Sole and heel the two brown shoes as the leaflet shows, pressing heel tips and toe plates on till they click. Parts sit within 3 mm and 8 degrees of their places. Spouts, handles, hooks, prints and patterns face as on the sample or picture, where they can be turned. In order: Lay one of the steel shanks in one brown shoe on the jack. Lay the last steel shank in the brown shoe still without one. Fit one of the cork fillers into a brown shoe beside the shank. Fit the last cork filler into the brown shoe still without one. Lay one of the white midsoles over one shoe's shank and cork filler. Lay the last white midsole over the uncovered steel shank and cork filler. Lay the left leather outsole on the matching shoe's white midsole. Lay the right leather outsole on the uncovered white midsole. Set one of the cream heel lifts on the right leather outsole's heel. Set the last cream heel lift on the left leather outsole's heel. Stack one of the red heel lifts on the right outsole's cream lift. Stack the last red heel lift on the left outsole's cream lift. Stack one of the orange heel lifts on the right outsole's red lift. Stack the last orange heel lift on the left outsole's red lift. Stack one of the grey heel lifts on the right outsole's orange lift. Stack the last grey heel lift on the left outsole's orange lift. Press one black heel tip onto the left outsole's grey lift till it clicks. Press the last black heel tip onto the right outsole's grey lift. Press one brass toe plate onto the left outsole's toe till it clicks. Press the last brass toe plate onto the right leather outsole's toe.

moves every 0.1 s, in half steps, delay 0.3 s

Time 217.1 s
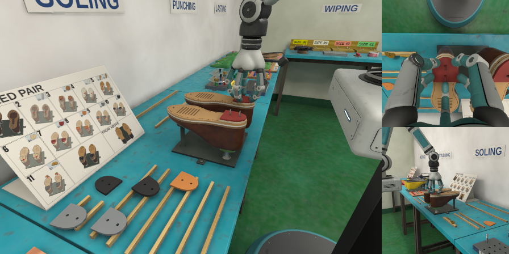C528 R546558419500600500402500479052t500468646i532490646m521528645r479529646l468489646e595417375

Rt500499500r499501500
hold
hold
R500490500
R496480495t500499500m500501500l499499500
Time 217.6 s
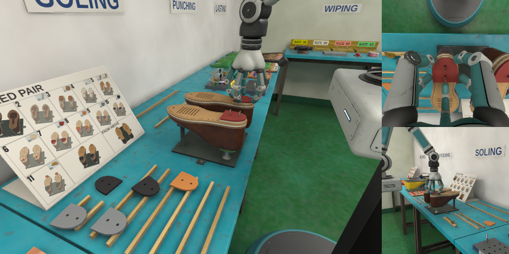C528 R546558419500600500402500479064t500460647i538488647m524532646r476533647l462488647e595418375

R488464482500502500500
R474454467
R456460444500502500500
R441474424500504500500
R429490413500506500500
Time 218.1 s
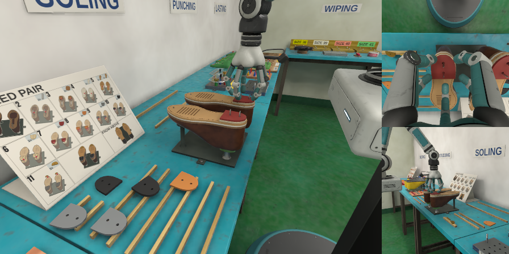C528 R545554417500600500402500479065t500459646i538488647m524532646r476533647l462487647e598417372

R424500407
R423506404499504502500
R423510404499506502500
R427518406
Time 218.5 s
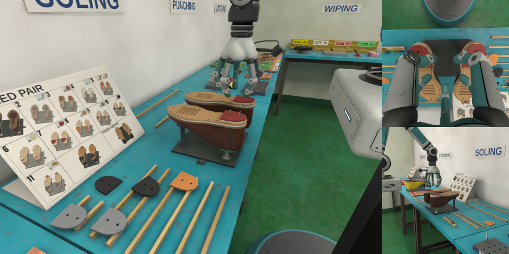C528 R533548402500600501402500482065t500459646i538488647m524533646r476533647l461487647e599416367

R429530410497504500500
R436548418497504500500
R442566427499504502500
R451584438499504502500
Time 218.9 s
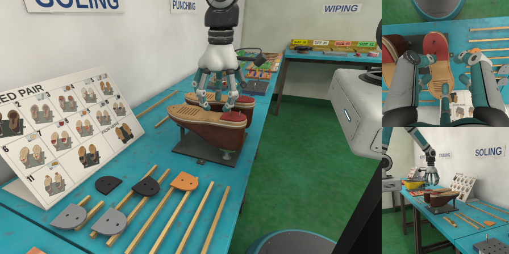C528 R516550382500600501401501485065t500459646i538488647m524533646r476533647l461487647e589418365

R458596448
R465596456499502502500
R472584463499502502500
R483558476
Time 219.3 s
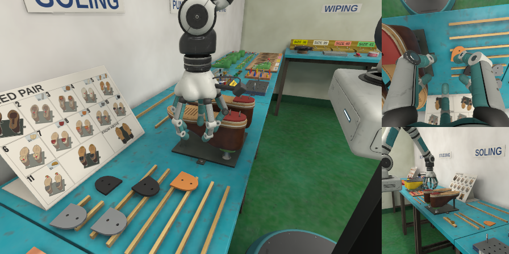C528 R503563366501600501401501488065t500459646i538488647m524533646r476533647l461487647e571425362

R491534489
R498514496
R500504500
hold
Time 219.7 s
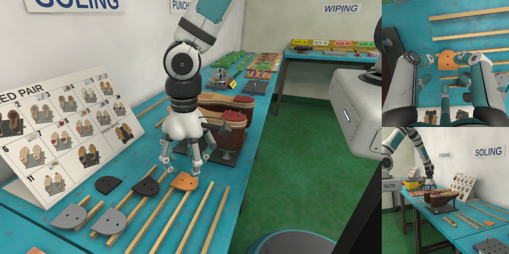C528 R497581358501600501401501489065t500459646i538488647m524533646r476533647l461487647e556435359

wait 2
R503506500
R503514500499502502500
R503526500
R504536501
